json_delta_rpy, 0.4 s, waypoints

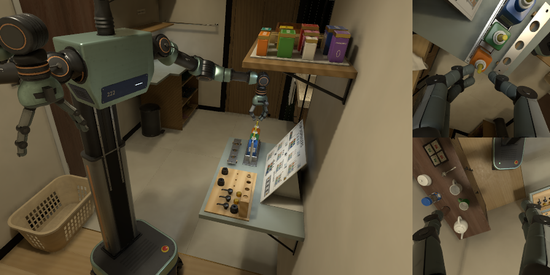R 331 -395 551, 0 0 -100, 0 100 0, 126, tips 0 -75 146, 12 74 147, -12 74 147. L 407 691 201, 0 0 -100, -65 -76 0, 22, tips 0 21 146, 12 -19 147, -12 -18 146. Base. Camera 940 -649 882, -48 72 -51, 82 57 3

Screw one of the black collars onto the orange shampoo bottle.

{"right": {"position": {"x": 0.8, "y": 1.6, "z": 0.5}, "rotation": {"roll": -0.1, "pitch": 0.1, "yaw": 0.0}}, "left": {"position": {"x": -8.0, "y": -15.9, "z": 19.7}, "rotation": {"roll": -0.2, "pitch": 0.1, "yaw": -0.5}, "grip": 0.30, "thumb": {"thumb_x": 0.0, "thumb_y": 8.0, "thumb_z": 0.0}, "index": {"index_x": 0.0, "index_y": -8.0, "index_z": 0.0}, "middle": {"middle_x": 0.0, "middle_y": -9.0, "middle_z": 0.0}}, "base": {"forward": 0.2, "left": 0.0, "turn_left": 0.0}}
